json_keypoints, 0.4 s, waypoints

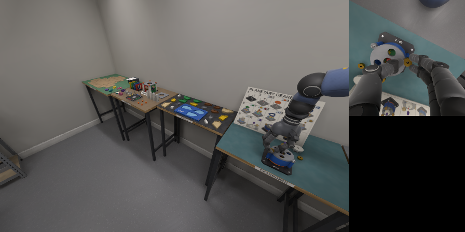R 490 -624 96, 0 0 -100, 47 88 0, 12, tips 0 -19 176, 15 15 178, -15 17 178. Base. Camera 140 -24 614, 82 -15 -56, -18 -98 -1
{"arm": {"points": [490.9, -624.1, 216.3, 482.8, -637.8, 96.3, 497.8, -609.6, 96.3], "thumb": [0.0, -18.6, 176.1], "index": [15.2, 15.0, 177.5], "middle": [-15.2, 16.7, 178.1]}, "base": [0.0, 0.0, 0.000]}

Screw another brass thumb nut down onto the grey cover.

{"arm": {"points": [491.5, -623.3, 216.7, 481.7, -625.2, 96.7, 500.9, -619.2, 96.7], "thumb": [0.0, -10.6, 172.7], "index": [15.2, 9.4, 175.5], "middle": [-15.2, 9.2, 175.4]}}
